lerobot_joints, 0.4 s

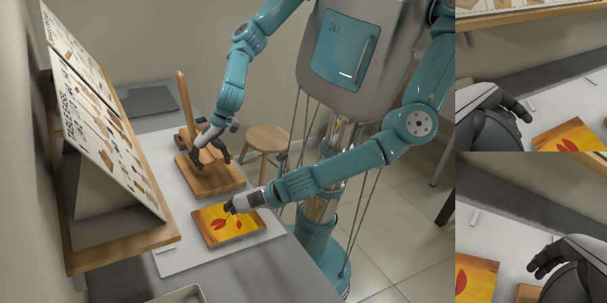R joints 49 8 -71 60 30 -74 90, 496 -71 206, -22 23 -95, 78 -54 -31, 70, tips 15 4 125, 21 89 126, 4 89 126. L joints 39 19 -49 47 82 -41 -5, 518 114 198, -25 -53 -81, -96 24 14, 47, tips 15 -4 124, 15 -89 125, 6 -44 74. Torso joints 592. Camera 957 651 895, -46 -65 -60, -84 55 5
{"right_j1.pos": 48.6, "right_j2.pos": 8.4, "right_j3.pos": -71.1, "right_j4.pos": 59.7, "right_j5.pos": 29.5, "right_j6.pos": -73.7, "right_j7.pos": 89.7, "right_grip.pos": 73, "right_thumb_x.pos": 14.7, "right_thumb_y.pos": 4.3, "right_thumb_z.pos": 124.5, "right_index_x.pos": 21.4, "right_index_y.pos": 88.8, "right_index_z.pos": 125.7, "right_middle_x.pos": 4.4, "right_middle_y.pos": 89.1, "right_middle_z.pos": 125.7, "left_j1.pos": 39.2, "left_j2.pos": 18.8, "left_j3.pos": -48.8, "left_j4.pos": 46.9, "left_j5.pos": 82.1, "left_j6.pos": -40.8, "left_j7.pos": -4.8, "left_grip.pos": 49, "left_thumb_x.pos": 15.4, "left_thumb_y.pos": -4.0, "left_thumb_z.pos": 124.3, "left_index_x.pos": 15.1, "left_index_y.pos": -89.0, "left_index_z.pos": 125.2, "left_middle_x.pos": 6.2, "left_middle_y.pos": -43.7, "left_middle_z.pos": 74.4, "t1.pos": 591.9}

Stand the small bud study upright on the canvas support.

{"right_j1.pos": 43.0, "right_j2.pos": 6.1, "right_j3.pos": -59.7, "right_j4.pos": 60.1, "right_j5.pos": 20.0, "right_j6.pos": -76.3, "right_j7.pos": 84.0, "right_grip.pos": 73, "right_thumb_x.pos": 14.7, "right_thumb_y.pos": 3.7, "right_thumb_z.pos": 124.6, "right_index_x.pos": 21.4, "right_index_y.pos": 89.0, "right_index_z.pos": 125.7, "right_middle_x.pos": 4.4, "right_middle_y.pos": 89.4, "right_middle_z.pos": 125.7, "left_j1.pos": 36.4, "left_j2.pos": 16.4, "left_j3.pos": -39.9, "left_j4.pos": 47.3, "left_j5.pos": 74.8, "left_j6.pos": -43.9, "left_j7.pos": -5.7, "left_grip.pos": 49, "left_thumb_x.pos": 15.4, "left_thumb_y.pos": -3.8, "left_thumb_z.pos": 124.3, "left_index_x.pos": 15.1, "left_index_y.pos": -89.2, "left_index_z.pos": 125.2, "left_middle_x.pos": 6.3, "left_middle_y.pos": -43.7, "left_middle_z.pos": 75.1, "t1.pos": 550.2}
